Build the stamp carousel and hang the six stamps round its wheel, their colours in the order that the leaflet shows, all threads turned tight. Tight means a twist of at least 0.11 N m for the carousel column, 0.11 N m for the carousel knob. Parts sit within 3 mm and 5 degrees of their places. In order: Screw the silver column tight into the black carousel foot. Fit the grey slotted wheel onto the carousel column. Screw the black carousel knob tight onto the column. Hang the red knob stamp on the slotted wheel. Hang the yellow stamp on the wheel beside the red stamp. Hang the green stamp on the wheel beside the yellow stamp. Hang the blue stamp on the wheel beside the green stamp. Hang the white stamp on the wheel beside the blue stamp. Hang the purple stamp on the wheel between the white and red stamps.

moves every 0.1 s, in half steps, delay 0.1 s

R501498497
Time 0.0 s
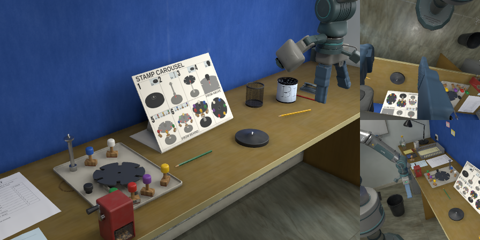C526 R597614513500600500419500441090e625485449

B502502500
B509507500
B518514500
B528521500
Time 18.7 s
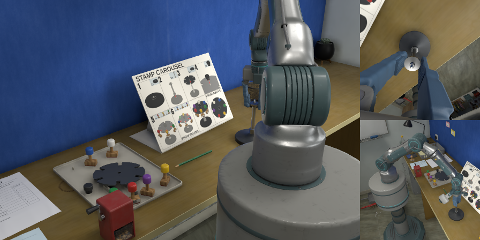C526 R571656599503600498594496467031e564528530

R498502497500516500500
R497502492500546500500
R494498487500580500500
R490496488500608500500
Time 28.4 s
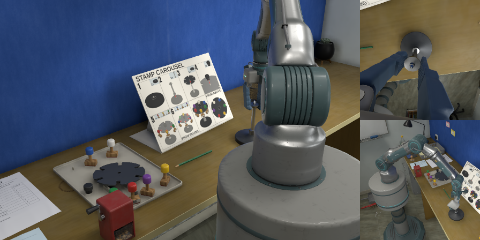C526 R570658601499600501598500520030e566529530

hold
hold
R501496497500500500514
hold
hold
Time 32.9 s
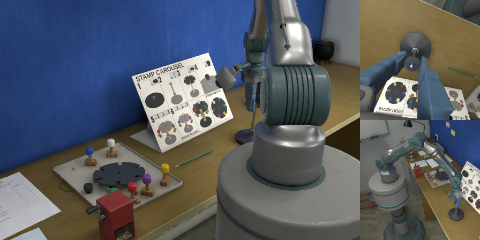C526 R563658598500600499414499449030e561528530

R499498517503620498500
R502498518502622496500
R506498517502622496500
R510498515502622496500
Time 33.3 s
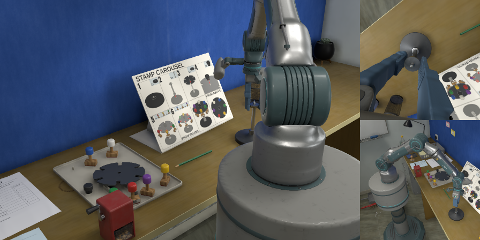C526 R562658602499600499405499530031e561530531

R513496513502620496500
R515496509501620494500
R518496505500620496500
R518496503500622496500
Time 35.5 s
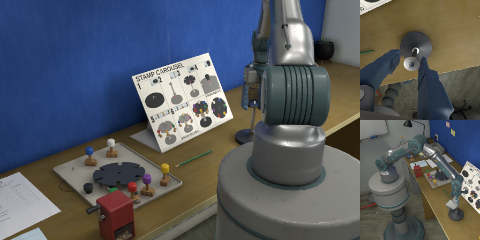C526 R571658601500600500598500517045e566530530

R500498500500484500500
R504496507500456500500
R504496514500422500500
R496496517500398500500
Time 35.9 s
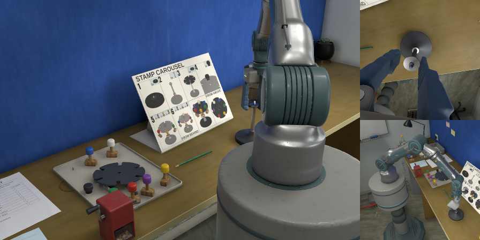C526 R571658603500600500593500536045e566531531

R487498513500384500500
R480498510501380502500
R478496507501378502500
R478496502501378502500
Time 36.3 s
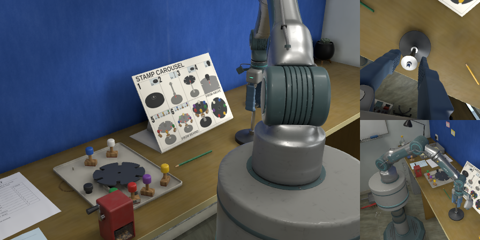C526 R569658606500600499539501592045e564533532

R477496498501378502500
R477496493501380502500
R479496489501380502500
R480496484500380500500
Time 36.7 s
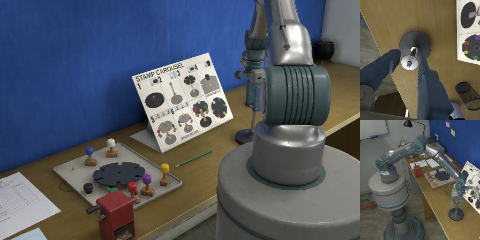C526 R564658606500600500457500590045e562532532

R484498479500378500500
R488498477498378501500
R494496475499380503500
R498496475499380503500
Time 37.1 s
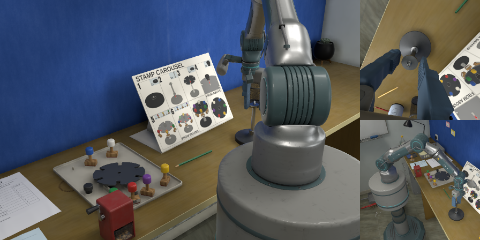C526 R561658602501600500404501527045e560529531

R503496475499380503500
R506498475498378501500
R511496479500378500500
R514496482500380500500
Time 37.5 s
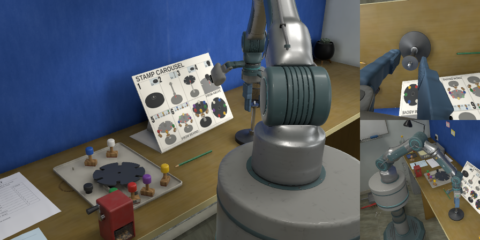C526 R562658598500600500416500446045e561526529

R517496482498382501500
R520498487498386501500
R517498494500404500500
R512498504500430500500
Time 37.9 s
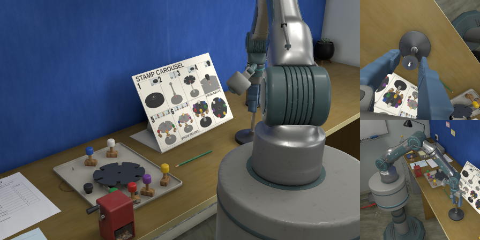C526 R566658595499600500481500402045e563525528

R507496507499458498500
R503498505499482498500
R500498500502496499460
R500496500502500499460
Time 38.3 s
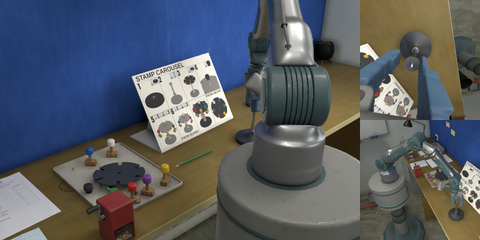C526 R567658596500600500508500400045e563526529

R500496500500502500460
R499496498500502500463
hold
hold
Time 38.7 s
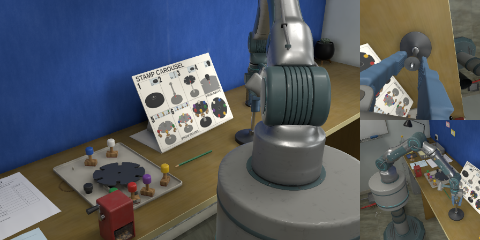C526 R567658596500600500507500400031e563526529

R497496499502516499500
R493496500502546499500
R488498500502580499500
R486498504502604499500
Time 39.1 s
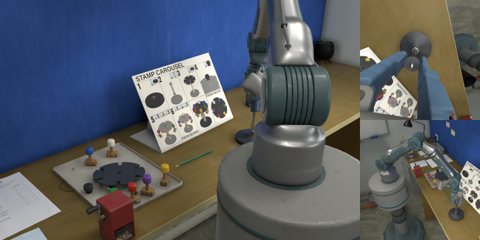C526 R566658596501600499487499401031e563527529

R485498507503618501500
R486498511503622501500
R490498514504624500500
R493498516503624498500
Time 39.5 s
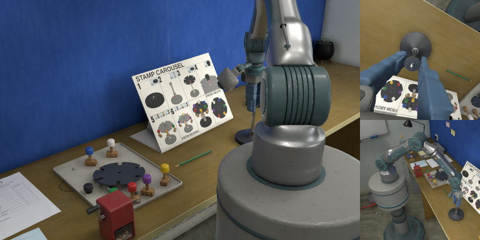C526 R563658598500600499419499441031e561528530

R496498517503624498500
R501498516503624498500
R503498517502624496500
R508498516502624496500
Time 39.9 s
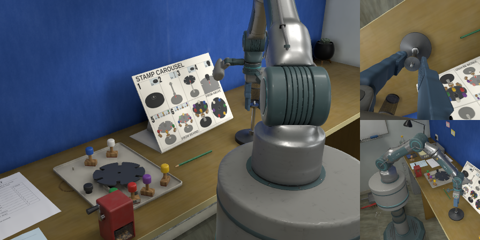C526 R562658601499600499401499513031e561530531

R513498513502624496500
R515498509502622496500
R517498508501622497500
R518498503501624497500
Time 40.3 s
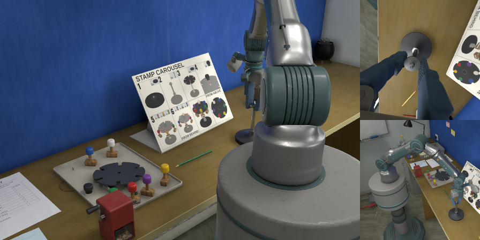C526 R564658604499600500454500589031e563531532

R519498500499624498500
R518498496498624497500
R518498491498620497500
R514498489499616498500
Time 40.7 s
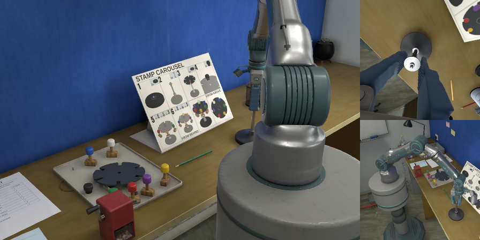C526 R568658604499600500538500593031e564531532

R511498488499598498500
R508498490499574498500
R503498493499546498500
R501498494500524500500
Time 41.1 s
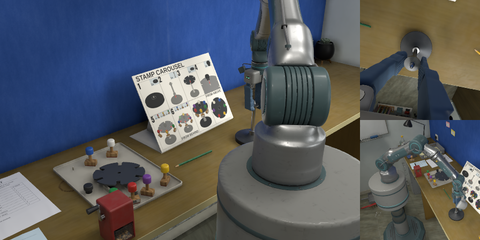C526 R570658603500600500584500555031e565531531

hold
hold
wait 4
R501498497500502500514
hold
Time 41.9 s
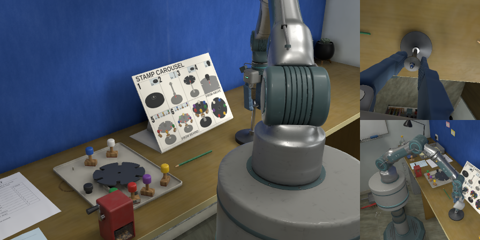C526 R570658603500600500586500551030e565531531

hold
hold
R501490497
R504480500
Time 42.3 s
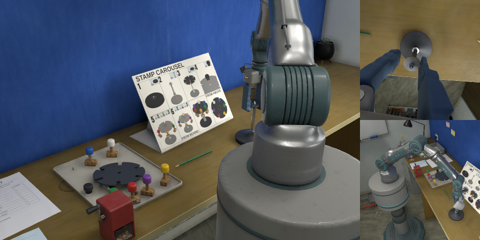C526 R570658603500600500587500550045e565531531

R502454499500498500500
R494422494500492500500
R470416474502476499532
R438442449503452498500
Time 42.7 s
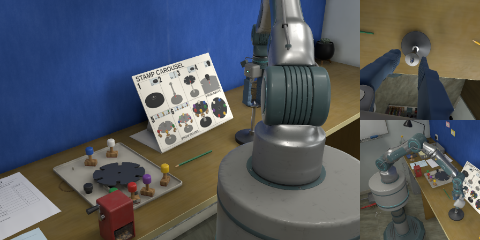C526 R570648602500600500585500553045e564523526

R410478432505432497500
R402500427506424499500
R404512426507424500500
R405516425506426501500
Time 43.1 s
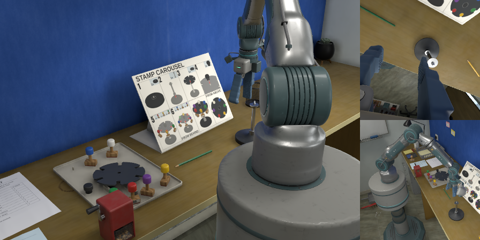C526 R553644590501600504552496585077e554512518

R403518424506426501500
R401518425507426503500
R401518425505426504500
R401518425505426504500
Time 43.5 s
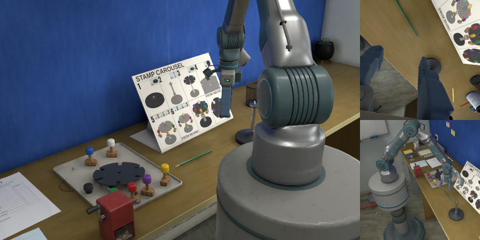C526 R533648575498600509503491600077e544508512

R401518425504426507500
R401518425504426507500
R403516424503426508500
R401518425503424508500
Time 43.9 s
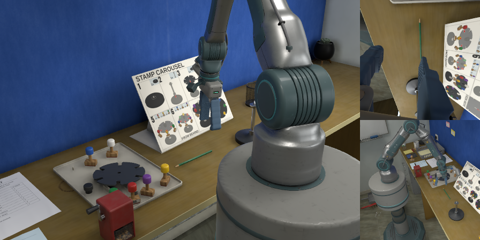C526 R513653561491599509453487587077e535507508

R400518424501426509500
R400518424501426509500
R402518422499426510500
R402518422499426510500
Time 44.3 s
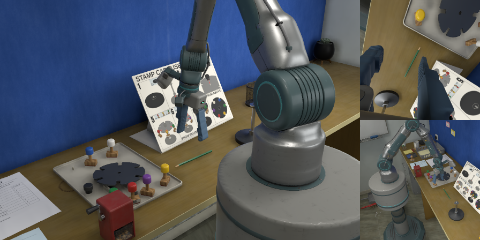C526 R494657546483598504416484552077e524509505

R400518424497426511500
R400518424496426509500
R403518424496426509500
R405518425495426508500
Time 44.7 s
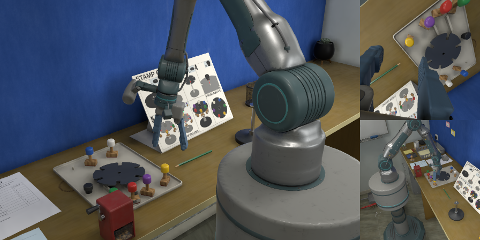C526 R474661531479598493402479504077e511513502

R410516429494430509500
R419514435493438507500
R433514445494448506500
R447516458496460505500
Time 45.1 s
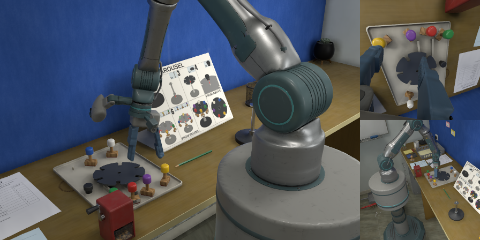C526 R457665517482596481412475460077e500519498

R467520471495472503500
R487520487497486502500
R500514496498494501500
R502506499
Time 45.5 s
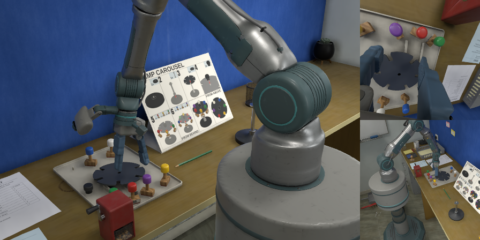C526 R451669512484596476420474446077e495523498

R502500499
hold
hold
hold
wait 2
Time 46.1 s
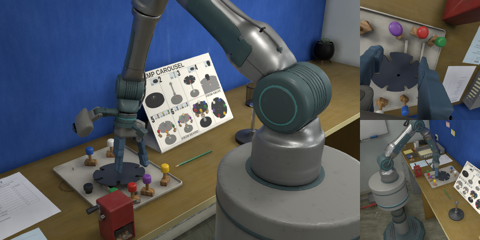C526 R451669512484596476420473446077e495524498

hold
hold
R504498502
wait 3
R505522497501500497500
R504546495503498493500
